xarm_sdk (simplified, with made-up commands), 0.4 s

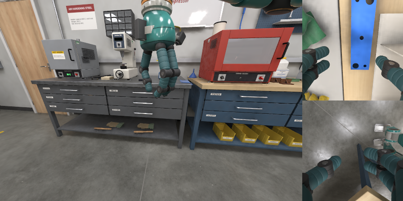R 381 -201 1020, 1 1 -100, -100 -1 -1, 33, tips 0 -26 146, 12 25 147, -12 25 147. L 226 725 986, 0 0 -100, 71 -71 0, 70, tips 0 44 146, 12 -42 147, -12 -43 147. Base. Head -35 20. Camera 185 -53 1080, 77 -54 -35, -57 -82 0
right.set_servo_cartesian([380.7, -200.9, 1020.4, -179.6, 0.3, -89.5])
right.set_gripper_position(225)
right.move_thumb(0.0, -25.9, 145.6)
right.move_index(11.5, 24.6, 146.6)
right.move_middle(-11.5, 24.6, 146.8)
left.set_servo_cartesian([225.8, 724.8, 986.0, -180.0, -0.1, 45.0])
left.set_gripper_position(469)
left.move_thumb(0.0, 43.9, 145.7)
left.move_index(11.5, -42.4, 146.7)
left.move_middle(-11.5, -43.0, 146.8)
base.move(0.0, 0.0, 0.0)
head.move(-34.9, 20.4)

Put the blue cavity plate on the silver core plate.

right.set_servo_cartesian([380.7, -201.0, 1020.3, -179.6, 0.3, -89.5])
right.set_gripper_position(231)
right.move_thumb(0.0, -26.8, 145.6)
right.move_index(11.5, 24.8, 146.5)
right.move_middle(-11.5, 24.8, 146.7)
left.set_servo_cartesian([246.3, 718.4, 949.2, -180.0, -0.2, 45.5])
left.set_gripper_position(472)
left.move_thumb(0.0, 43.7, 145.7)
left.move_index(11.5, -42.7, 146.7)
left.move_middle(-11.5, -43.4, 146.8)
base.move(0.0, -0.2, 0.0)
